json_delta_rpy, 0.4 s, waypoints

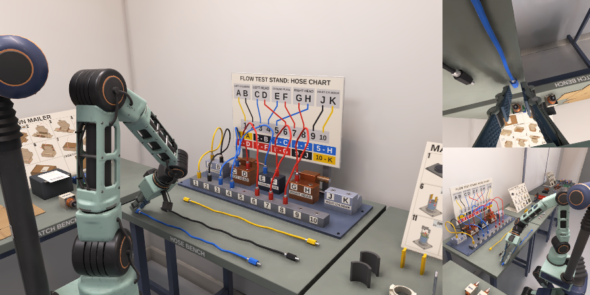R 326 282 35, -1 74 -67, -100 -2 0, 23. Base. Camera -340 -709 572, 71 64 -29, 66 -75 -4

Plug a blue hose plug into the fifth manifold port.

{"arm": {"position": {"x": 0.6, "y": 0.2, "z": -10.1}, "rotation": {"roll": -0.1, "pitch": -0.1, "yaw": -0.1}, "grip": 0.16}, "base": {"forward": 0.0, "left": -0.1, "turn_left": 0.0}}
